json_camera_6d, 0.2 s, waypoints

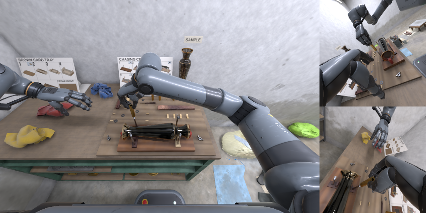R -135 -3 496, 1 67 74, -97 -18 18, 8, tips 17 33 123, 25 58 124, 6 56 124, -14 43 56. L -387 17 498, 25 63 73, -95 30 7, 96, tips 17 10 123, 29 -103 125, 6 -104 125, -18 -103 121. Base. Head 0 47. Camera 601, 0 -68 -73
{"right": {"position": [-0.135, -0.003, 0.496], "rotation": [-0.257, 0.717, -0.648, -0.966, -0.183, 0.181], "gripper": 0.008, "thumb": [0.017, 0.033, 0.123], "index": [0.025, 0.058, 0.124], "middle": [0.006, 0.056, 0.124], "ring": [-0.014, 0.043, 0.056]}, "left": {"position": [-0.387, 0.017, 0.498], "rotation": [0.171, 0.718, -0.675, -0.952, 0.297, 0.074], "gripper": 0.096, "thumb": [0.017, 0.010, 0.123], "index": [0.029, -0.103, 0.125], "middle": [0.006, -0.104, 0.125], "ring": [-0.018, -0.103, 0.121]}, "base": [0.000, 0.000, 0.000], "head": [0.001, 0.821]}

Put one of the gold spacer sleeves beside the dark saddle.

{"right": {"position": [-0.135, 0.000, 0.499], "rotation": [-0.257, 0.718, -0.647, -0.966, -0.184, 0.180], "gripper": 0.000, "thumb": [0.019, 0.050, 0.117], "index": [0.024, 0.049, 0.121], "middle": [0.006, 0.049, 0.120], "ring": [-0.014, 0.043, 0.056]}, "left": {"position": [-0.387, 0.017, 0.498], "rotation": [0.171, 0.718, -0.675, -0.952, 0.297, 0.074], "gripper": 0.096, "thumb": [0.017, 0.010, 0.123], "index": [0.029, -0.103, 0.125], "middle": [0.006, -0.104, 0.125], "ring": [-0.018, -0.103, 0.121]}, "base": [0.000, 0.000, 0.000], "head": [0.002, 0.821]}
